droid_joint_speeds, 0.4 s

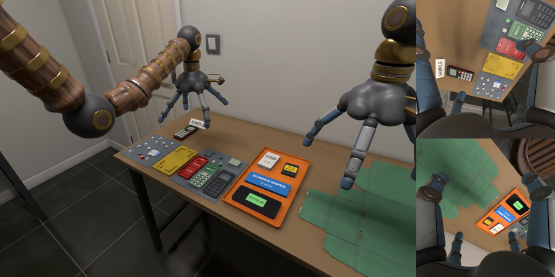R joints 55 77 -109 106 71 -76 -34, 623 -267 1045, 0 0 -100, 0 100 0, 195, tips 0 -110 179, 109 0 179, 0 109 179, -109 0 179. L joints 3 20 2 92 -1 -112 62, 670 289 986, 0 1 -100, -38 -92 0, 174, tips 0 97 179, 146 0 158, 0 -97 179, -146 0 158. Torso joints 585. Base. Camera 105 -255 1358, 64 55 -53, 63 -78 -5

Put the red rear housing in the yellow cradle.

[0.00, 0.00, 0.00, -0.01, 0.00, 0.00, 0.00, 0.00, 0.000, 0.000, 0.000, 0.000, 0.000, 0.000, 0.000, 0.000, 0.000, 0.000, 0.000, 0.000, 0.07, -0.38, -0.24, 0.12, 0.06, 0.27, -1.31, 0.22, 0.000, -0.019, 0.000, 0.000, 0.000, 0.000, 0.000, 0.018, 0.000, 0.000, 0.000, 0.000, 0.000, 0.000, 0.000, 0.000]
